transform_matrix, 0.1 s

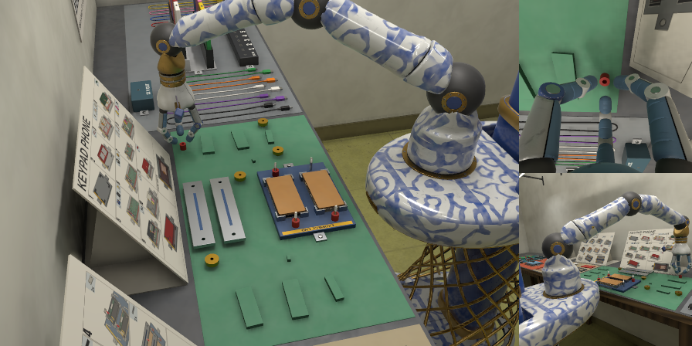R 605 -277 42, -2 0 -100, 86 -50 -2, 26, tips 0 -21 147, 18 10 147, -18 10 147. Base. Camera 662 822 768, -18 -77 -62, -97 23 -1
matrix: 0.504 0.863 -0.018 0.605 0.863 -0.504 0.003 -0.277 -0.006 -0.017 -1.000 0.042; gripper: 0.026; thumb: 0.000 -0.021 0.147; index: 0.018 0.010 0.147; middle: -0.018 0.010 0.147
base: 0.000 0.000 0.000

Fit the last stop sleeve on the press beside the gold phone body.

matrix: 0.504 0.864 -0.013 0.606 0.864 -0.504 -0.001 -0.277 -0.007 -0.011 -1.000 0.041; index: 0.019 0.011 0.147
